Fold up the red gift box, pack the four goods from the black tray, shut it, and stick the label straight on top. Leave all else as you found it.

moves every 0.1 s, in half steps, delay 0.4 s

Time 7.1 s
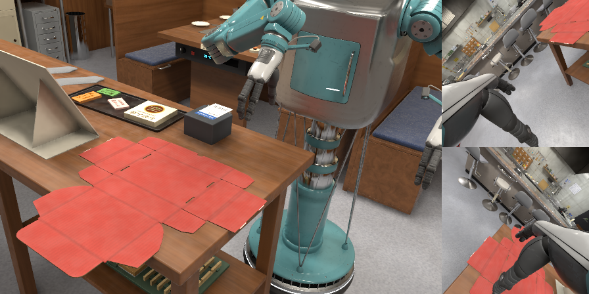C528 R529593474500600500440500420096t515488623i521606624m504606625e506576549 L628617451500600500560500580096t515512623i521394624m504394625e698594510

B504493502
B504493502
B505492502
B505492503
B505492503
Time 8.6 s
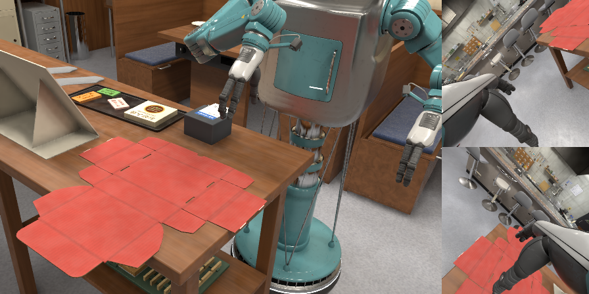C528 R518593474500600500443500418096t515488623i521606624m504606625e493576547 L618617453500600500557500582096t515512623i521394624m504394625e686594514

B504492502
B504493502
B504493502
B504494502
B503495502
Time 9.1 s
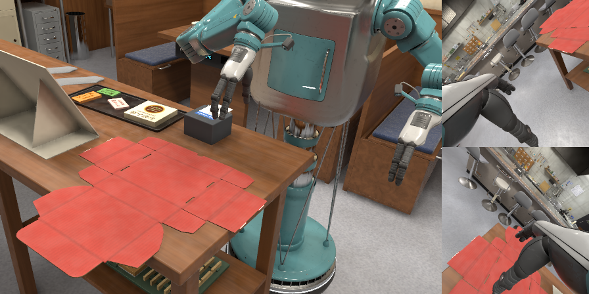C528 R514593473500600500444500417096t515488623i521606624m504606625e488576547 L613617454500600500556500583096t515512623i521394624m504394625e681594515

B503495502
B502496501
B502497501
B501498501
B501498501
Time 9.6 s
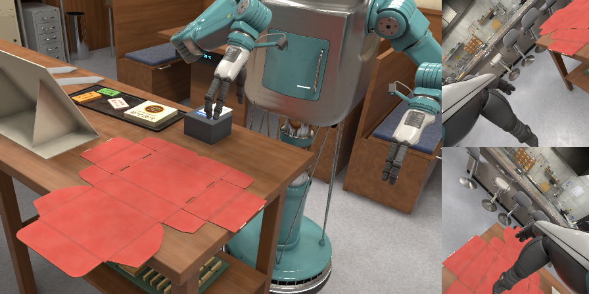C528 R511593473500600500444500417096t515488623i521606624m504606625e483576546 L610617455500600500556500583096t515512623i521394624m504394625e677594516

hold
hold
hold
hold
hold
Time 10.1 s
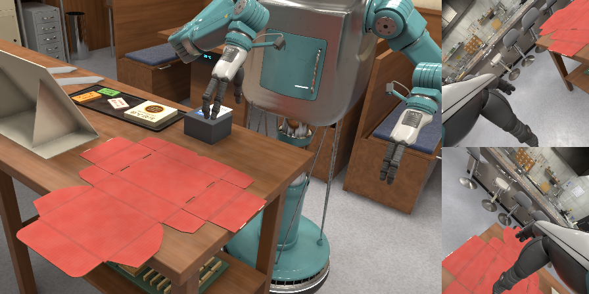C528 R509593473500600500445500417096t515488623i521606624m504606625e482576546 L609617455500600500555500583096t515512623i521394624m504394625e676594517

hold
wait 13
B500497500
B501485499
B503469498
B504456497
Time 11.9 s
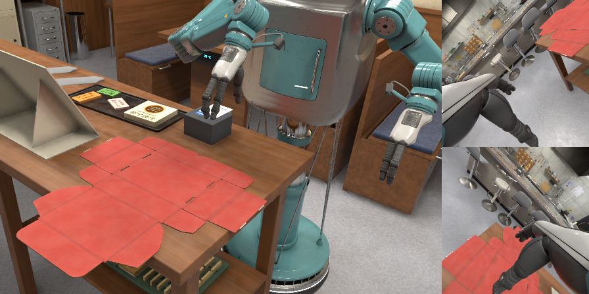C528 R509593473500600500445500417096t515488623i521606624m504606625e482576546 L609617455500600500555500583096t515512623i521394624m504394625e676594517

B504451496
B504455496
B503466498
B502482499
hold
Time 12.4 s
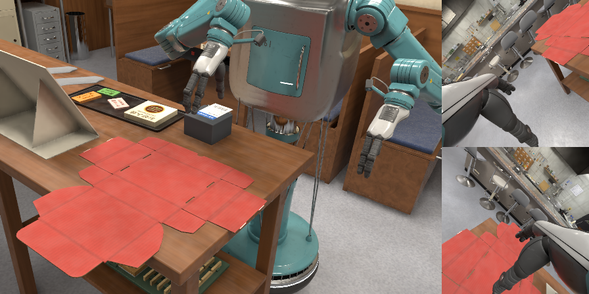C528 R493593482500600500444500417096t515488623i521606624m504606625e466576555 L592617463500600500556500583096t515512623i521394624m504394625e660594524

hold
hold
hold
hold
hold
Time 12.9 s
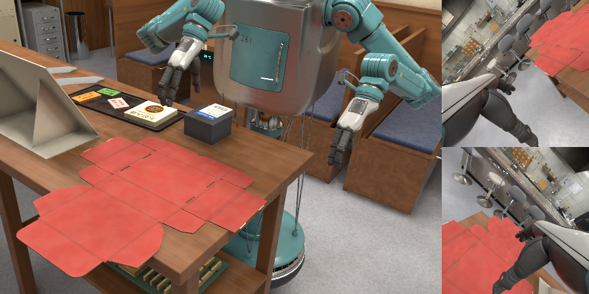C528 R484593487500600500443500418096t515488623i521606624m504606625e457576561 L583617468500600500557500582096t515512623i521394624m504394625e651594528

hold
Lm500502500
Li498500500m500519499
Li496500500m500544485
Li495500500m501555462
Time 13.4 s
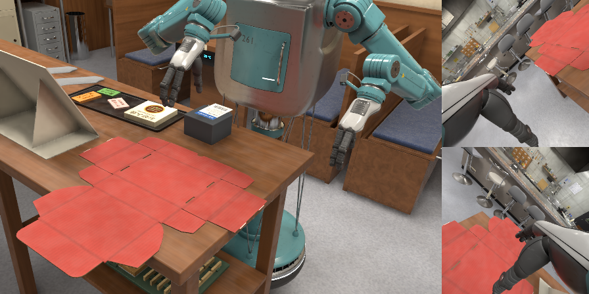C528 R484593487500600500443500418096t515488623i521606624m504606625e458576560 L584617467500600500557500582096t515512623i521394624m504394625e651594528

Lm502542456
Li498500500m502518468
hold
Lm500501494
Lm500500496
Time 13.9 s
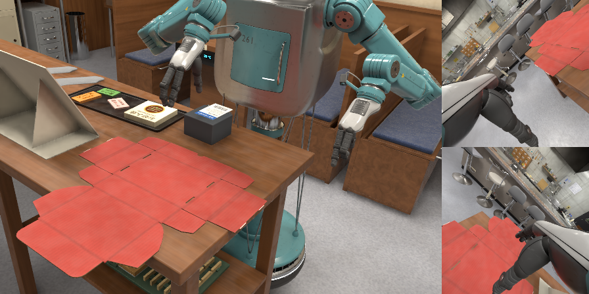C528 R484593487500600500443500418096t515488623i521606624m504606625e458576560 L584617467500600500557500582076t515512623i517395624m505447600e651594528

Rm500498500
Ri498500500m500481499 Lm500500498
Ri496500500m500456485
Ri495500500m501445462
Rm502458456
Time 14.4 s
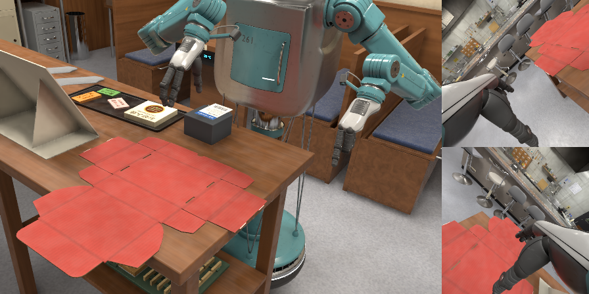C528 R484593487500600500443500418096t515488623i521606624m504606625e458576560 L584617467500600500557500582072t515512623i516395624m506456575e651594528

Ri498500500m502481468
Rm501495486
Rm500499494
Ri499499500m500500496
R487516517500488502500t500506501i499494501m500500497e469502525 L476508506500514502500t500494501i499506501
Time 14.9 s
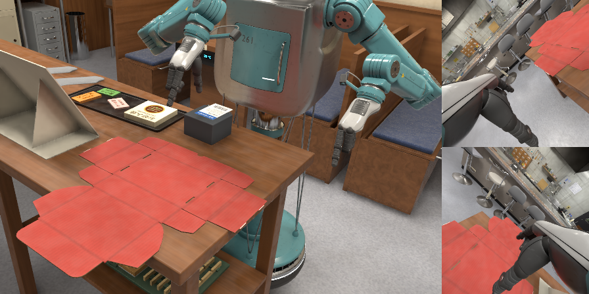C528 R484593487500600500443500418071t515488623i516604624m506544582e458576560 L584617467500600500557500582072t515512623i516395624m506456574e651594528

R468540545498470501500t500511501i500489501e429516567 L438520517498536501500t500489501i499511501
R450558568496456501500t500512501i500486498e415532600 L411528525495550503500t500489501i500511501
R446564573498452501500t500511499i500487493e425542617 L405530525495554503500t500489499i500512495
R450562574498452501500t500511493i500487485e442540623 L405530525495554505500t500489494i500513488
R451562572498452501500t500512486i501489485 L405530525497554505500t500488487i501513483
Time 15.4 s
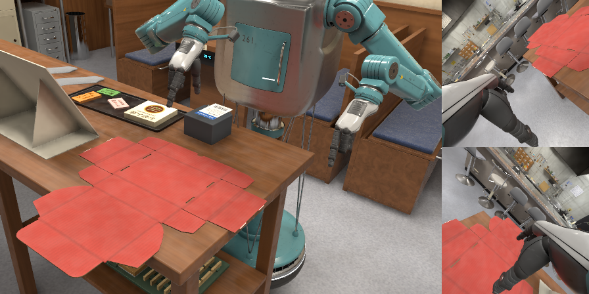C528 R481596491499600499452499412062t515493624i515599625m506543575e451577566 L578619469499600500566501575063t515507624i515401625m506456574e650594526

R449564571498452501500t500511484i500496492 L405530525497556505500t501489484i501507489e443524456
R447562571496452501500t500504491i501497496 L405530525495556503500t500496491i501503494e434528460
R449562571496454501500t500501497i500501500 L405530525495556505500t500496494i500502498e426528465
R449560571498454501500t500504500i501495499m500500498 L405530525497554505500t499496499i500504499m500500499
R449564571498452501500t500503497i500499499m500500499 L414544523497550503500t500498498i500501500m500501500
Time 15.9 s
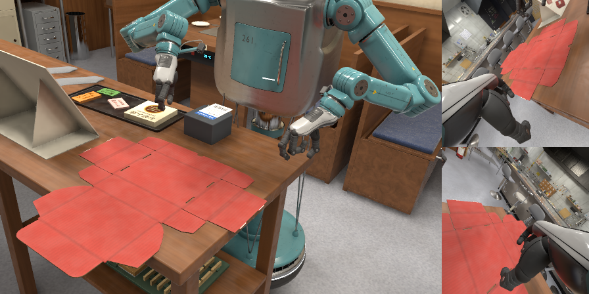C528 R469611508498600496489496401034t516511615i516578609m506543575e437584591 L555626475496600497592504540036t516489616i516421611m506456574e644595516

R449564570496452501500t500505499i500496499m500500499 L427564518497542503500t500497499i500504499m500500499
R454572560495460503500t500500498i499501500m500500501 L451584514497528503500t501500499i500499500m500500501
R463582546497468503500i500501500 L480598507t500500499
R478594529500478502500i500502500 L498578501
R493600513 L502538500
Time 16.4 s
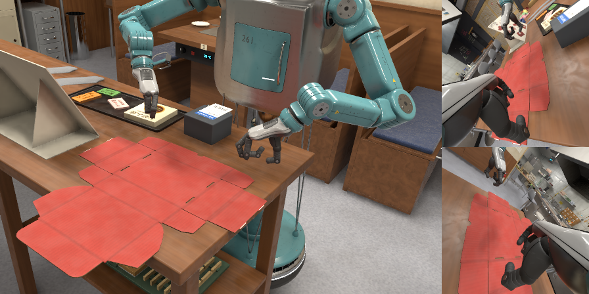C528 R455628527499600492532493406027t516517608i516576608m506543573e429580620 L531636481492600496599508492028t516483608i516424608m506457574e624602507

R500578502 L500508498500500500500i500499500
R502538500
hold
hold
hold
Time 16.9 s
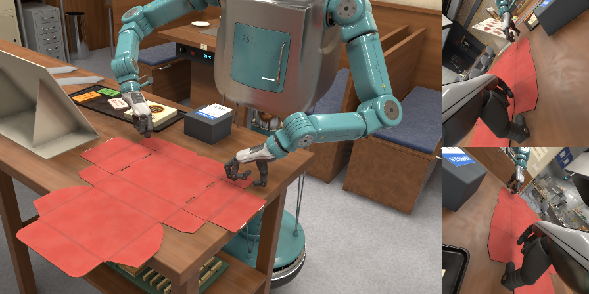C528 R449652535500599490551491414028t516517607i516577608m506543574e432584627 L527653482491599496598509483028t516483607i516424608m506456575e617607509

hold
Re509514504
Re521530507
R500500500e527540509
Re531542508
Re533544507
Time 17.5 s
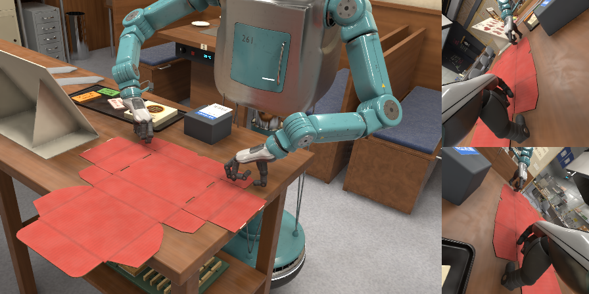C528 R449653535500599490551491414028t516517607i516577608m506543574e432585627 L527653482491599496598509483028t516483607i516423608m506456575e617607509

Re536544503
Re539544500
Re544544497 L500500500
Re545542493
hold
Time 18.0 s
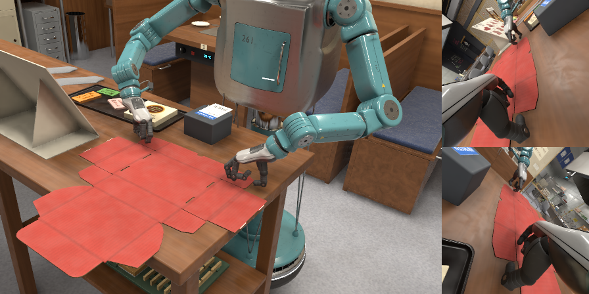C528 R449653535500599490551491414028t516517607i516577608m506543574e441597629 L527653482491599496598509484028t516483607i516423608m506456575e617607509

hold
hold
hold
R500504500 L500502500
R500508500 L500508500
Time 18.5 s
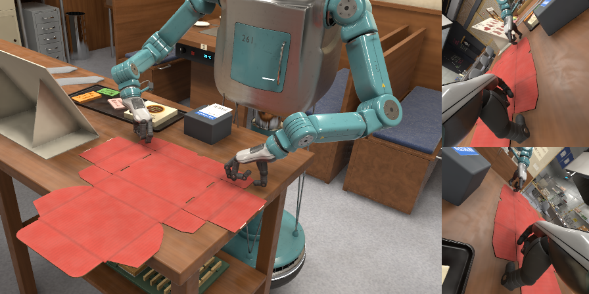C528 R449653535500599490551491414028t516517607i516577608m506543574e449604628 L527653482491599496598509483028t516483607i516423608m506456575e617607509

R500512500 L498512501
R500512500 L498512501
R500512500 L500510500
R500512500 L500510500
R500500500 L500500500
hold
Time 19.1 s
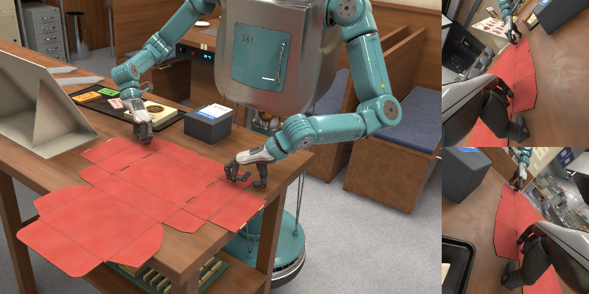C528 R449655535500599490551491414028t516517607i516577608m506543574e449604628 L526655482491599496598509484028t516483607i516423608m506456575e617607510

hold
hold
hold
hold
R505500495 L495500503
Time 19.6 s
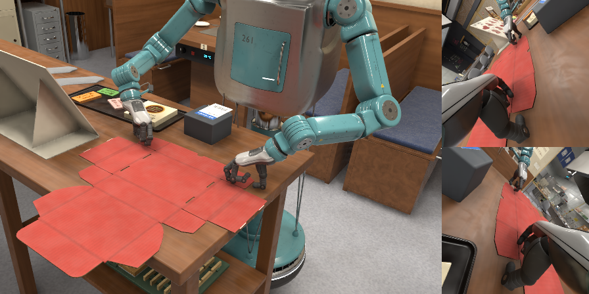C528 R448655535500600490551492414028t516517607i516577608m506543574e449605628 L526655482491600496598508484028t516483606i516423608m506456575e617608510

R510502492 L490500508t500501500
R513502489 L485500509500498500500
R515502491 L490502508
R528502497499500498500t501500500 L512502509
R545502503 L534502511t501500500
R556502506 L546502512
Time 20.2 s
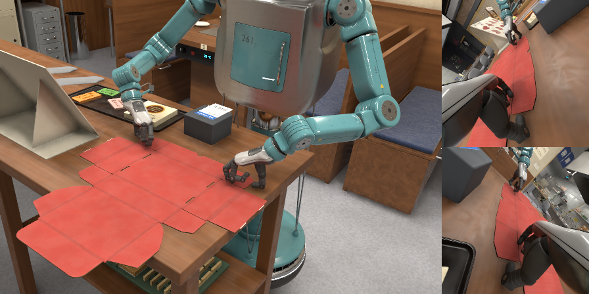C528 R450655534500599490551492414028t516517607i516577608m506543574e450605627 L525655482491599496598509484028t516483606i516423608m506456575e616608510

R550498507 L546496508
R519470507t503501500 L537470493t503499500
R482444499500502502500 L520444470500498502500
R451454467499508506500 L488454441494492500500t501499500
R439482431496514507500t499500500 L456482421492488500500t499500500
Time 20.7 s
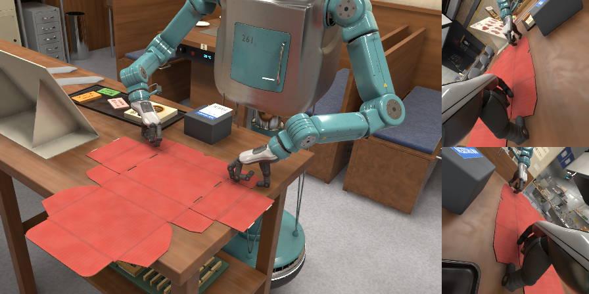C528 R457655534500599490551491414029t514516607i516577608m506543574e452606629 L530655484491600496598508484030t514484607i516423608m506456575e621607512

R438498412496514509500 L440498410490486499500
R436500409495514511500 L438500410487486501500
R438500412495514511500 L438500412487484501500
R438500412495516511500 L438500410487484501500
R436500409495516511500 L438500410487484501500
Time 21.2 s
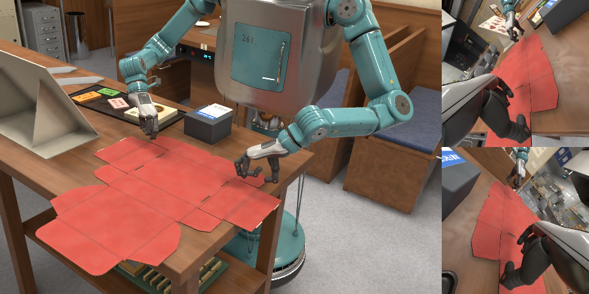C528 R452647528497599488547491412028t517517607i516577608m506543574e449605624 L531647474491599492599509489029t517483607i516423608m506456575e621604507

R436500409495516513500 L438500410487486501500
R438500412495514513500 L438500410487486501500
R441500417495514511500 L441500415487486501500
R462500447496510507500 L462500445492490500500
R487500480
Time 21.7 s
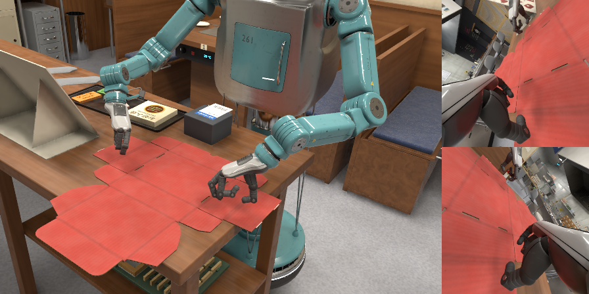C528 R433647502485598486534492406028t516517607i516577608m506543574e450601596 L514647447492598481600508503029t516483607i516423608m506456575e595601497

hold
hold
hold
hold
R498528500 L496528499
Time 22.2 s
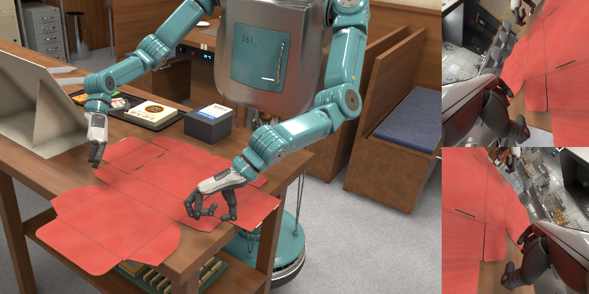C528 R424647488478596485527491404028t516517607i516577608m506543574e451596584 L504647433494596474599509510029t516483607i516423608m506456575e583596494

R496550499 L494552500
R499546498 L491546502
R503524497 L493524504
R510510494 L490508506
R513506491 L489504510
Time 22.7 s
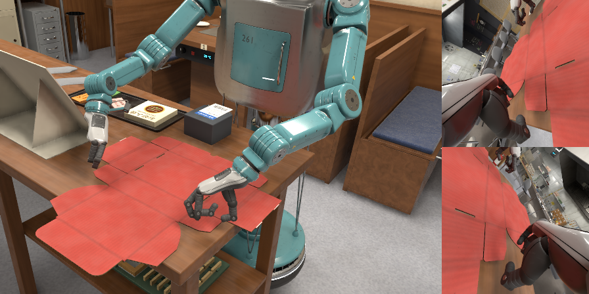C528 R423651488478596485527491404028t516517607i516577608m506543574e453596582 L504651433494596474599509510029t516483607i516423608m506456575e580596495

R515504489 L485504509
R515504491 L485504509
L490504508
R508502494 L492502506t502499499
R507496496t504501499 L492494506t503498499
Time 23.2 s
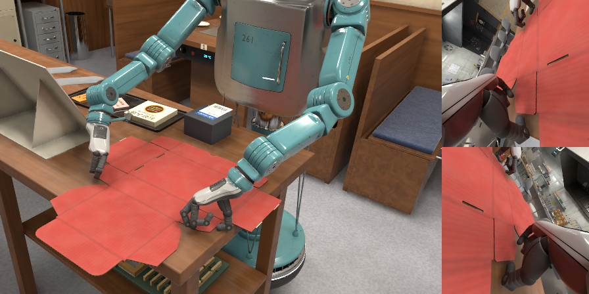C528 R424655487478596484527491404028t515517607i516577608m506543574e454596580 L502655434494596474599509510029t515483607i516423608m506456575e578596496

R507486496 L492486506t504498499
R510474494t505502499 L490472506
R513464491t505502498 L487464509t505497498
R520458487 L480458513
R528452480t506503498 L472454520t505496498
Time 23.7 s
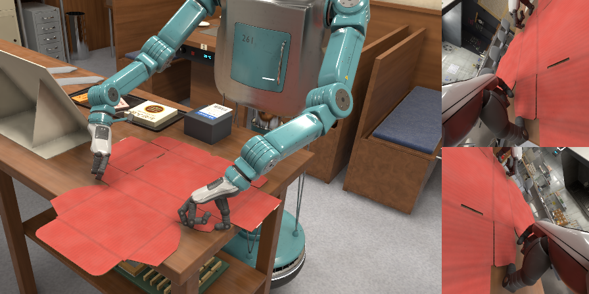C528 R426655486478596485527491404029t513516607i516577608m506543574e454596580 L501655435495596474599508510030t514485607i516423608m506456575e577596496

R538452473 L462452527t506496498
R548458467499502498500t506503498 L452458533501498502500t506496498
R544468464500512494500t501501499 L449468528505490503500
R546476464497520487500t497499501 L449474530511480507500t500501500
R549492461496524483500 L446492534514476510500t497502501
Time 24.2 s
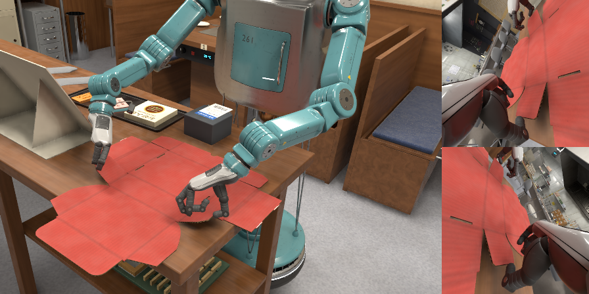C528 R428644484477596484527491404029t515516607i516577608m506543574e453595581 L498644437494596473599508510029t514483607i516423608m506456575e578595495

R550508459494524482500 L446508534514474512500t497503501
R547520460494526484500t499499500 L449522530514474512500
R541532467494526484500 L454532527513476514500
R534540474491524485500 L463540522511476513500
R526546480491522487500 L473546516509478513500
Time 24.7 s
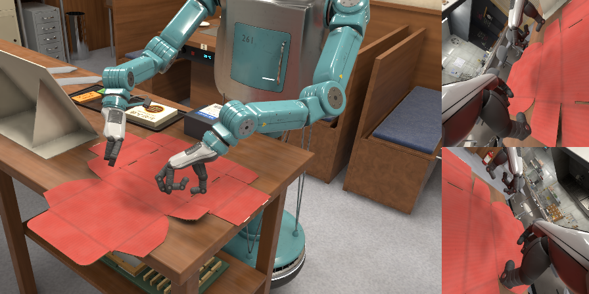C528 R442639474485598485512487402027t517518607i516577608m506543574e460596574 L484638445492598480596513524027t518482606i516423608m506456575e570596499

R516542487492518490500 L483542510508482510500
R508534494494512492500 L490534506506488508500
R503522497497506495500e500498498 L495520503503494505500
R500504500500500500500e489496501 L500504500
R490470508504488507500 L510472492493510494500
